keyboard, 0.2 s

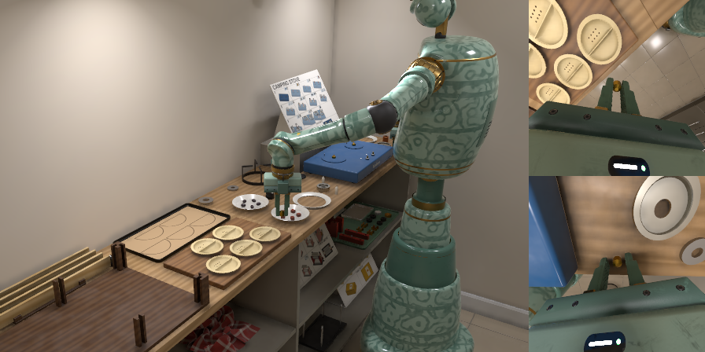R 614 831 2432, 0 100 0, 31 0 95, 29. L 55 716 1515, 0 100 1, 100 0 1, 14. Base. Camera 1706, 0 37 93, 100 0 0

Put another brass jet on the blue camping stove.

R> f1 L> x7
